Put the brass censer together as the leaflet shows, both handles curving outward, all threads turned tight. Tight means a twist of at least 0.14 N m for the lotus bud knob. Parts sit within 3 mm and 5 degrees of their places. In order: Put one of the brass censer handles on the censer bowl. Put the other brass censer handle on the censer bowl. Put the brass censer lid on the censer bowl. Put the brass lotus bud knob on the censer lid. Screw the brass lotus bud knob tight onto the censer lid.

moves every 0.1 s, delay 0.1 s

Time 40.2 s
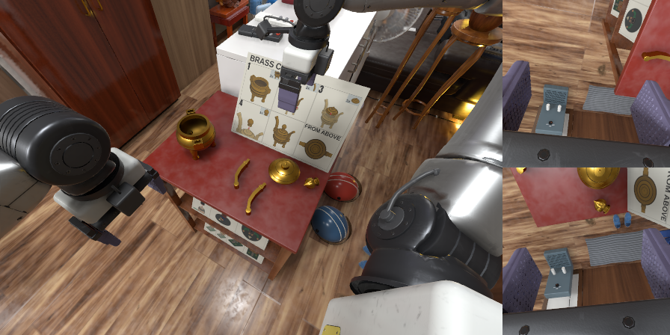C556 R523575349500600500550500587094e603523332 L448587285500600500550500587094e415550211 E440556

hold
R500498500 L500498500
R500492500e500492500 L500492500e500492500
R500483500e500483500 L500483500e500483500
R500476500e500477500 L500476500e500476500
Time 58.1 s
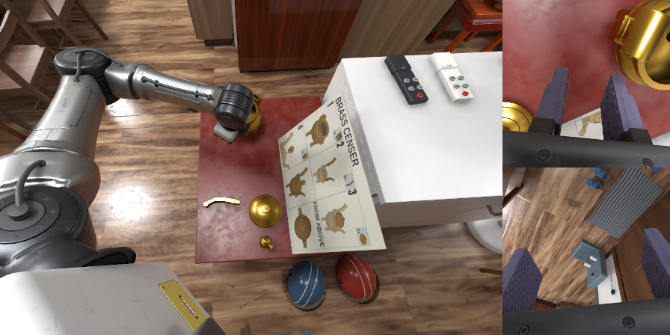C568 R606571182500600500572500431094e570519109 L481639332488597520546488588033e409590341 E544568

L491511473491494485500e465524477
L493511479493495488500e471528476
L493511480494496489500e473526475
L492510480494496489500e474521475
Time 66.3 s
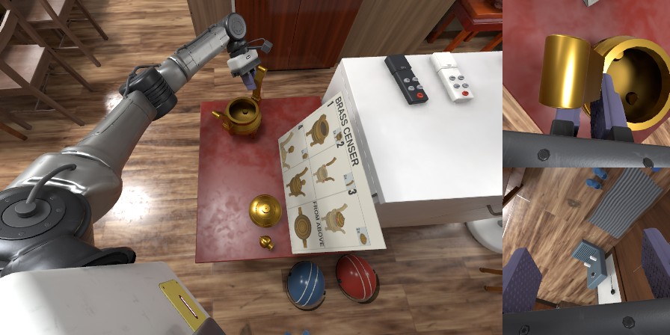C568 R606571182500600500572500431094e570519109 L501645384539577450436484425013e436604340 E544568

L500505500
L500505500
hold
L500503500
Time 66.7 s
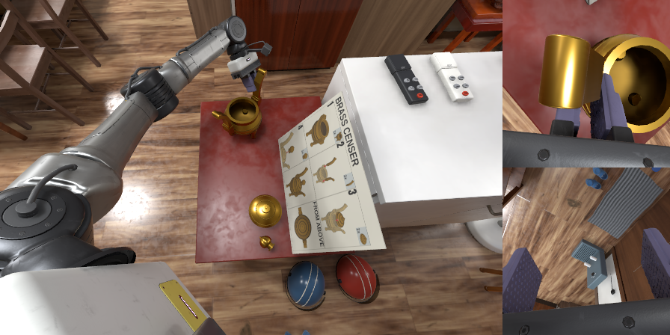C568 R606571182500600500572500431094e570519109 L501647384540577450436483425013e437604340 E544568

hold
hold
L501502500501500500520
L501500500
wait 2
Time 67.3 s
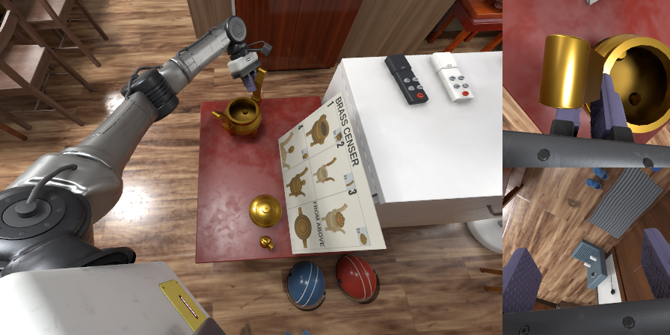C568 R606571182500600500572500431094e570519109 L501647384540577450436484425013e437604340 E544568

hold
hold
hold
hold
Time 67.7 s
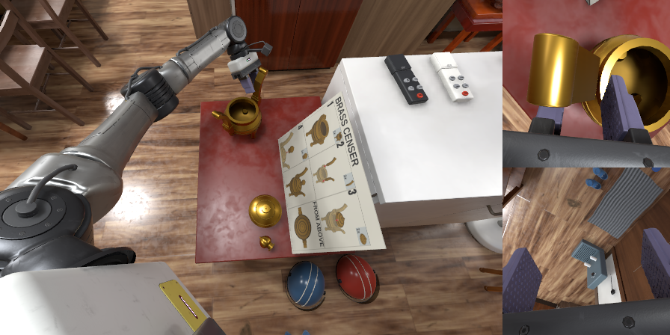C568 R606571182500600500572500431094e570519109 L501647384540577450436484425033e437604340 E544568

L494489507
L487476515501501501500
L480462521505503503500
L477457518510505506503
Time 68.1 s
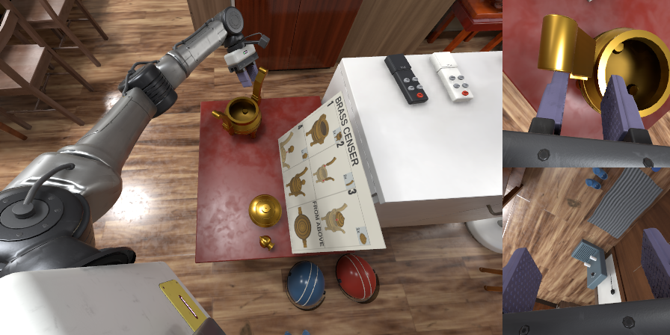C568 R606571182500600500572500431094e570519109 L498641387539578451436484425033e437602341 E544568

L482465499514507508500e469483505
L490477478516508509500
L495487463515509509504
L500494452514508508500
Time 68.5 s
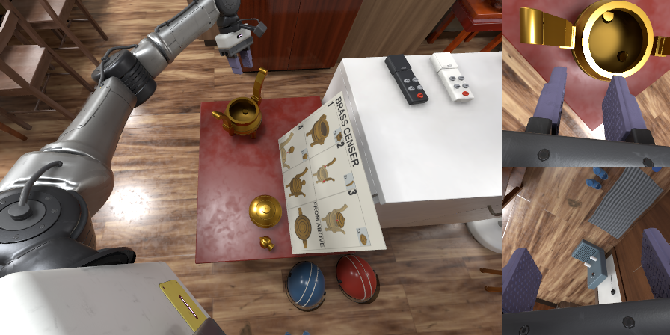C568 R606571182500600500572500431094e570519109 L492628385525590465430492429040e426595343 E544568

L505501443513507508500
L508508438512507507500
L509511438511507506505
L510514438510506506500
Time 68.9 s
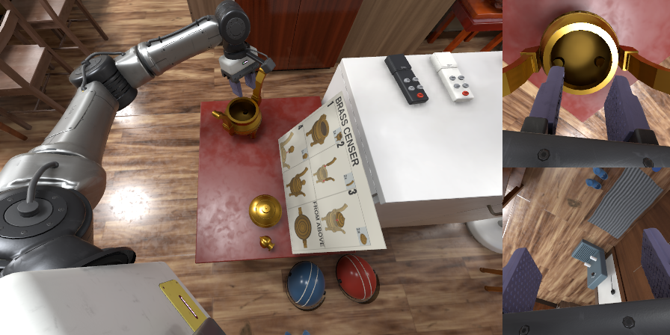C568 R606571182500600500572500431094e570519109 L493628362512598481423497436044e414596341 E544568

L511515439510505505500
L512517440509505505500
L513519440508505505505
L513520441506504504500
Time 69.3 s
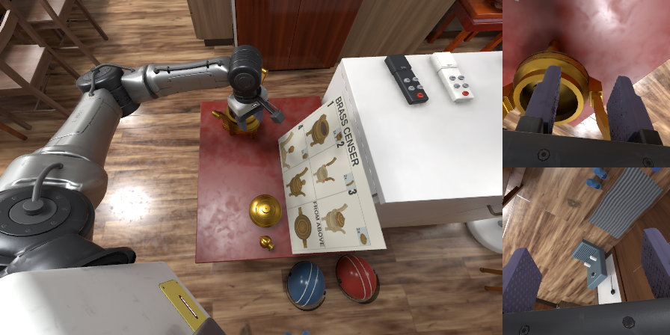C568 R606571182500600500572500431094e570519109 L498634338503600495419500441049e415600339 E544568

L513522441504503502503
L513523441
L513525442
L514527443
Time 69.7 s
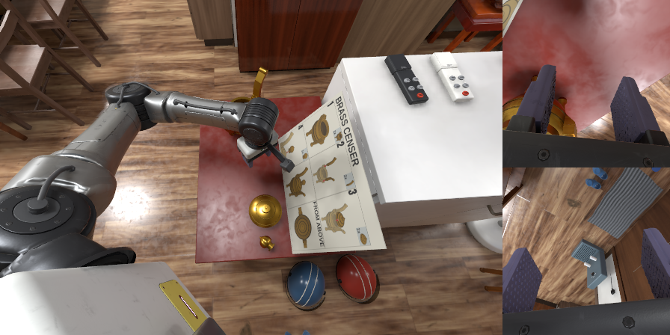C568 R606571182500600500572500431094e570519109 L503644313500600501417500444053e424610336 E544568

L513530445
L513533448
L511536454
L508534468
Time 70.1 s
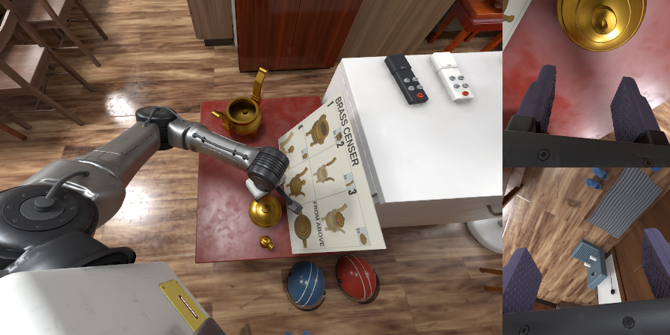C568 R606571182500600500572500431094e570519109 L508657291500600500417500444053e435623329 E544568

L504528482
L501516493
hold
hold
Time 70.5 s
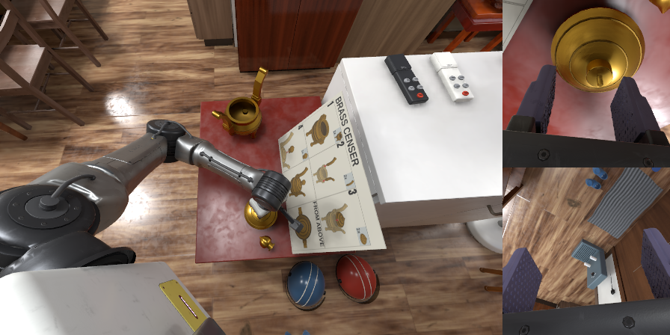C568 R606571182500600500572500431094e570519109 L510666284500600500417500444053e439630323 E544568

hold
hold
L496491499
L490483497500499500500
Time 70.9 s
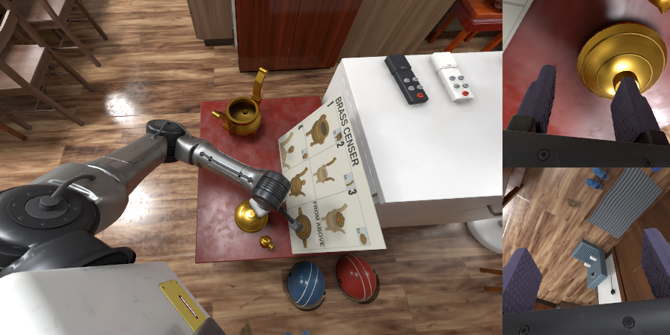C568 R606571182500600500572500431094e570519109 L510666284500600500417500444053e439630323 E544568

L479486493
L470497490
L473510491
L483516495
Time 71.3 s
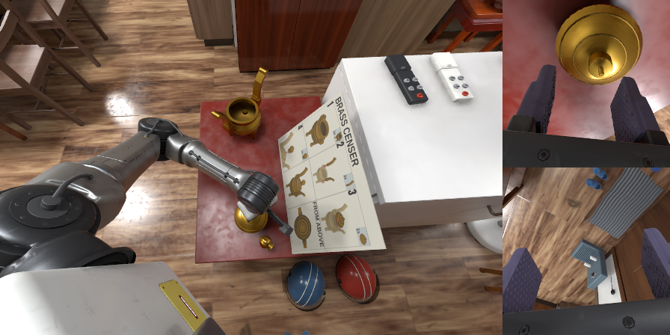C568 R606571182500600500572500431094e570519109 L501662281500600500418500443053e434629324 E544568

L494513498
hold
L501500500500499500500
hold
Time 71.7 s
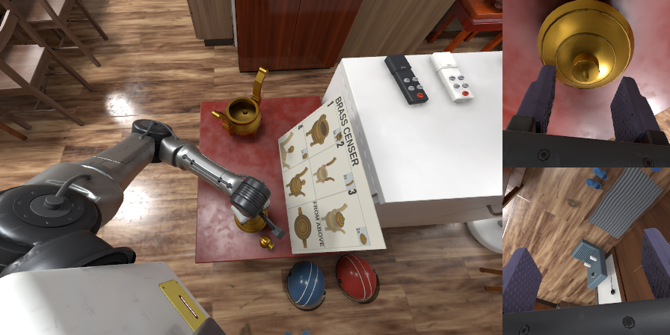C568 R606571182500600500572500431094e570519109 L498666280500600500418500443053e429630323 E544568

L500500500
L500502500500500500497
L500510500
L500518500500500500493
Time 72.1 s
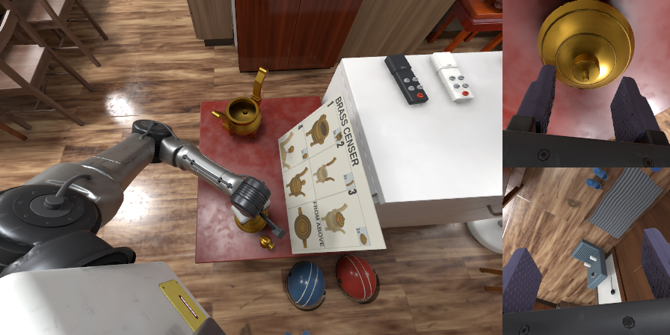C568 R606571182500600500572500431094e570519109 L498667280500600500418500443053e429630323 E544568

L500522500
L500521499
L500514500
hold
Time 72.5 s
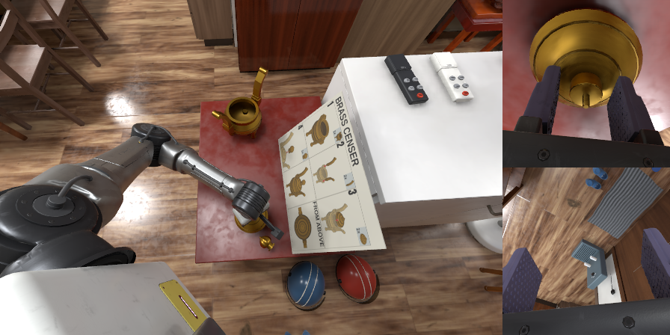C568 R606571182500600500572500431094e570519109 L498675280500600500418500443046e427632321 E544568

hold
L500499500500500500460
L500499499500500500460
L500500500500500500460
L500500500
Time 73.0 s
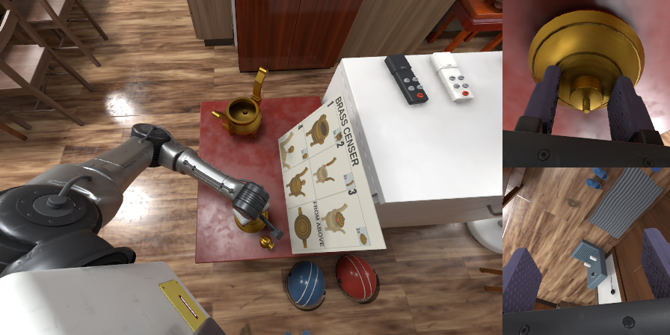C568 R606571182500600500572500431094e570519109 L498676280500600500418500443046e427632321 E544568

L500500500500500500464
hold
hold
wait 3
L497489506
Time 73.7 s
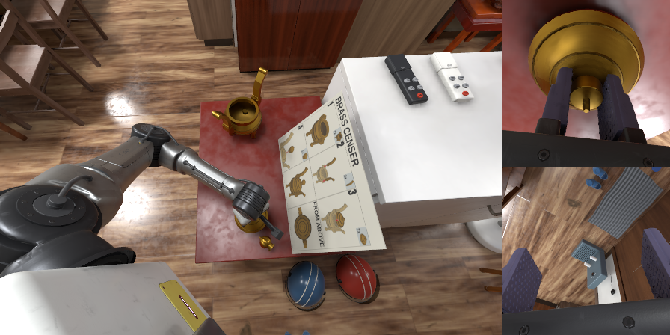C568 R606571182500600500572500431094e570519109 L498676280500600500418500443027e427632321 E544568

L495476514
L496464529
L500459540
L506457546500498500500
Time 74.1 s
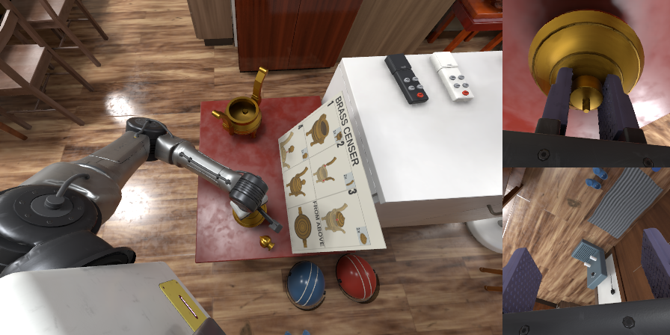C568 R606571182500600500572500431094e570519109 L497668286500600500418500443027e425627325 E544568

L511459548500496500500
L516462549500491500500
L518464549500487500500
L519466550501484500500
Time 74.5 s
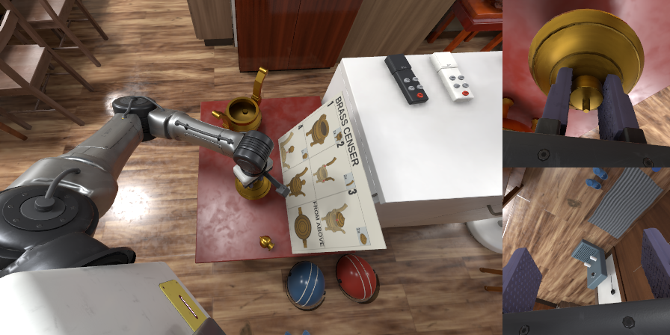C568 R606571182500600500572500431094e570519109 L500651305500600499422500438027e424616333 E544568

L518468552501484500500
L514472555500483500500e506472514
L509475557500481500500e502470514
L500480560501479500500e495476510
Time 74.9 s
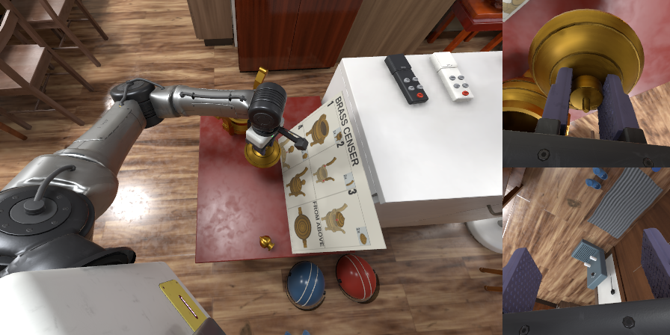C568 R606571182500600500572500431094e570519109 L508639326500600499438499422027e428607338 E544568

L491486559500478500500e490484506
L479494556500477500500
L470501553501477500500
L464509547501482500500
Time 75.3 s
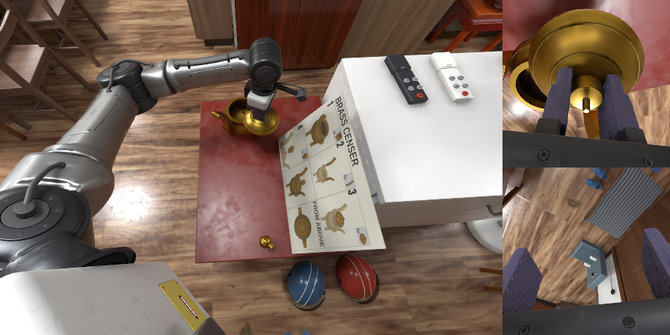C568 R606571182500600500572500431094e570519109 L505633350500600499465499406027e424599341 E544568

L465515538500489500500
L475520524500495500500
L487521512
L496514503
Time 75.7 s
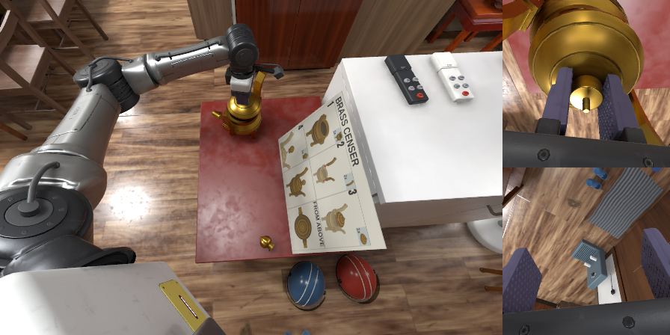C568 R606571182500600500572500431094e570519109 L492638366500600499483499401027e415598340 E544568

hold
hold
L500499501
hold
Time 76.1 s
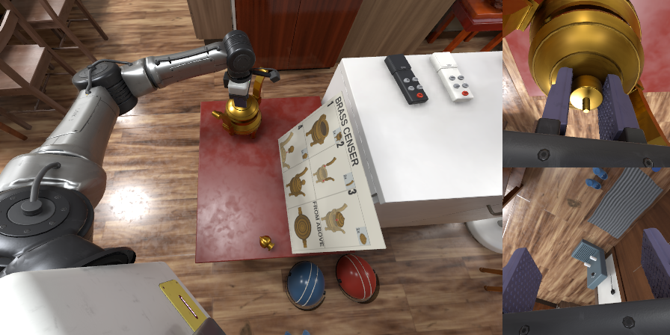C568 R606571182500600500572500431094e570519109 L490642367500600500483500401027e414599339 E544568

L500501500
L500502500501500501500
L500503500
L501504500
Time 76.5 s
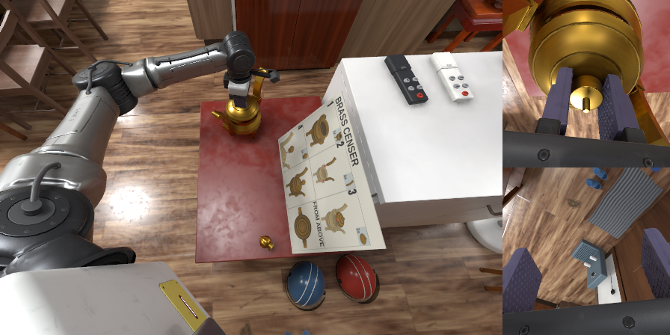C568 R606571182500600500572500431094e570519109 L490643367500600500483500401027e414599339 E544568

L500505500
L500505500
L500504501
L500503501
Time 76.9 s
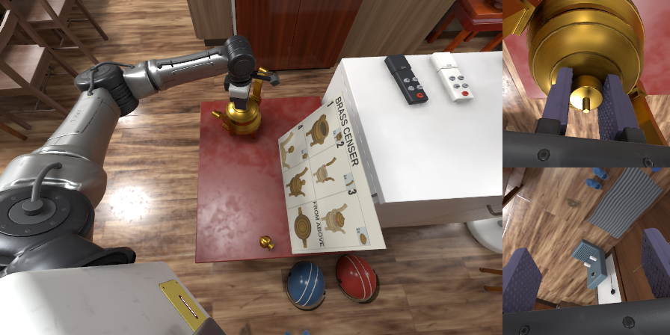C568 R606571182500600500572500431094e570519109 L490646367499600500483500401027e414600339 E544568

hold
L500499500
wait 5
L500500500500500500520
hold
hold
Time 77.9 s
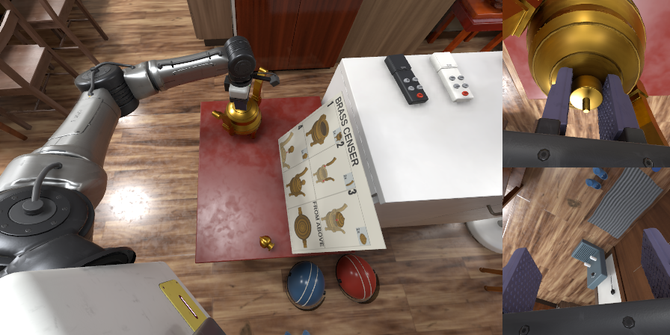C568 R606571182500600500572500431094e570519109 L490646367499600500483500401027e414600339 E544568

hold
hold
L500500500
hold
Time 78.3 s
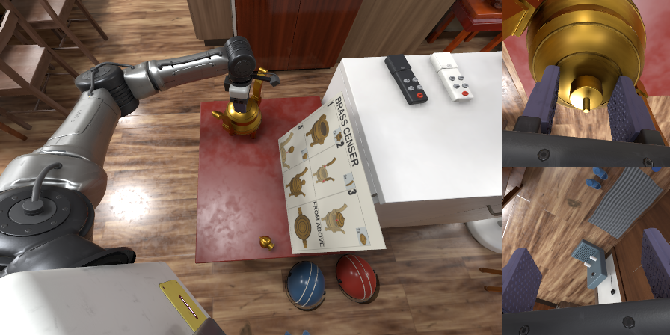C568 R606571182500600500572500431094e570519109 L490646367499600500483500401047e414600339 E544568

hold
L500486500
L500472497500499500500
L502469483498495501500
L504477466495489502503
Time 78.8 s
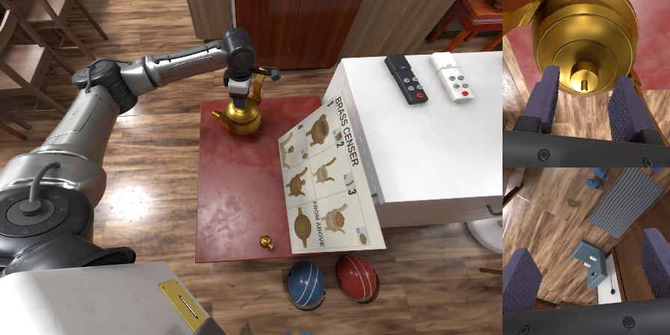C568 R606571182500600500572500431094e570519109 L491639366499600500484500401047e414598340 E544568

L506486456492481504500
L506493455489473505505
L506498453487470506500e505504500
L507501449486469506500e503501500
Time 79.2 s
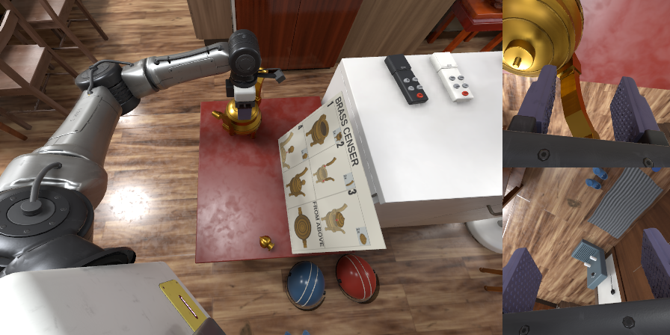C568 R606571182500600500572500431094e570519109 L493633349496599487515488402052e415599340 E544568

L507504445486468506500e502506498
L509507442486468506504
L509512440486468506500
L510514438486468506503
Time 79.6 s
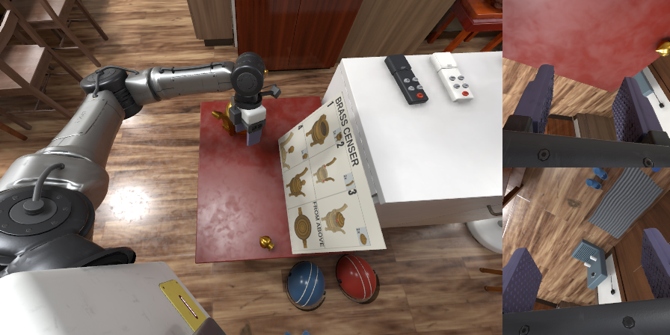C568 R606571182500600500572500431094e570519109 L496635326498595468556474421056e416601339 E544568

L510517438486469506500
L510520438486469506500
L511524439487469505500
L511527441487469505504
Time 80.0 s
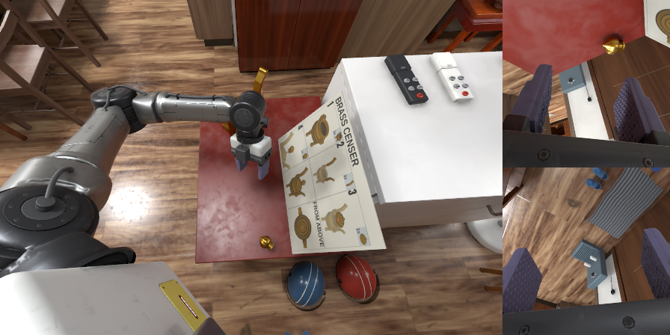C568 R606571182500600500572500431094e570519109 L500642301508587452586469459059e416611334 E544568

L511529444486468505500
L510530446486468506500
L510530450487468506500
L510530454487468506500
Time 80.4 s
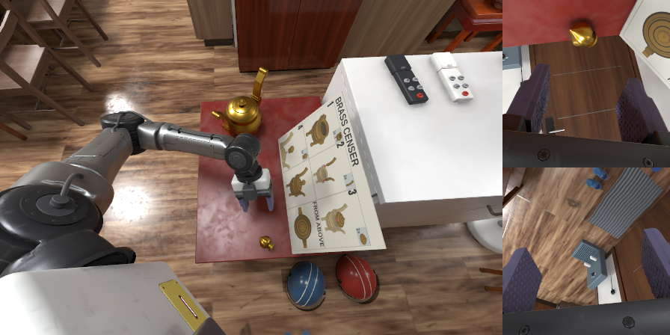C568 R606571182500600500572500431094e570519109 L504654279524579444596474505063e414624325 E544568

L509529460487468505500
L508526466487469505500
L507522473487469505500
L507518481488470505500
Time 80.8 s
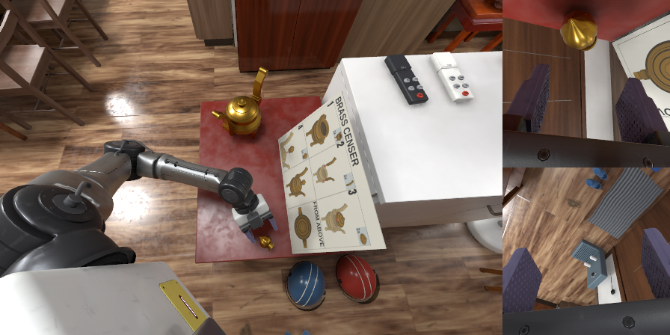C568 R606571182500600500572500431094e570519109 L508665263543571445585486550063e410636311 E544568

L505513488490475504500
L503508495492481503500
L501504499496489502500
hold
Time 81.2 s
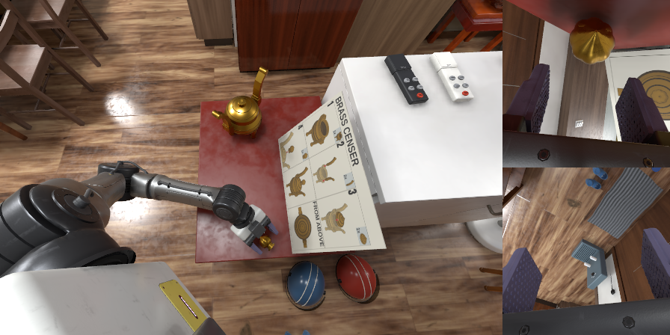C568 R606571182500600500572500431094e570519109 L510670259557567452565500576063e404643298 E544568

L501500500500500500500
hold
hold
L502511497500500500497
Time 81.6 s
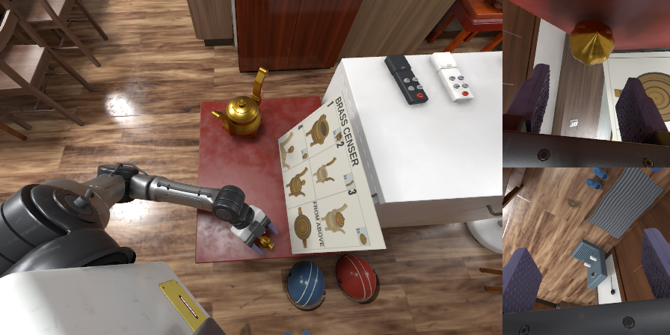C568 R606571182500600500572500431094e570519109 L510670259557567453564500577063e403644297 E544568

L505522495500500500493
L506527494
L505524495
L503515497
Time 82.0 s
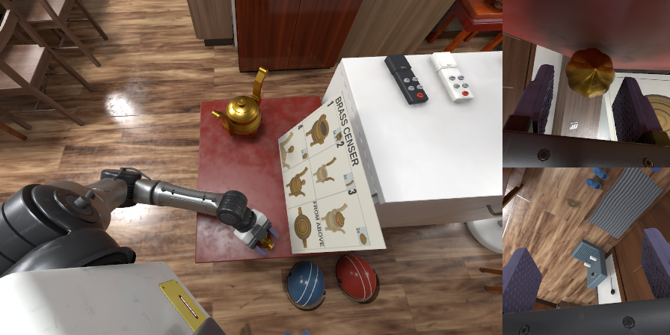C568 R606571182500600500572500431094e570519109 L512678257557567452564500577056e405646294 E544568

L501506499
hold
L499500500500500500460
L499500500500500500460
L500500500500500500460
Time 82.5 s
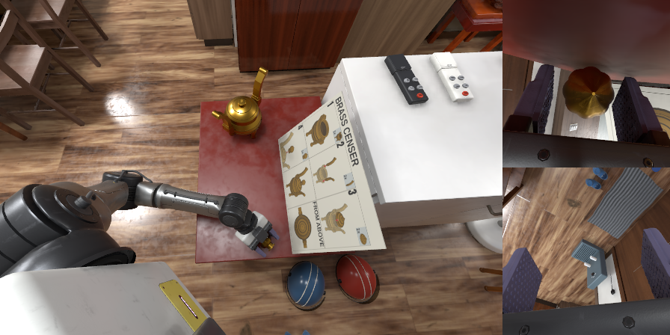C568 R606571182500600500572500431094e570519109 L512681257557567452564500577056e405647292 E544568

hold
L500500500500500500460
L500500500500500500460
L500500500500500500490
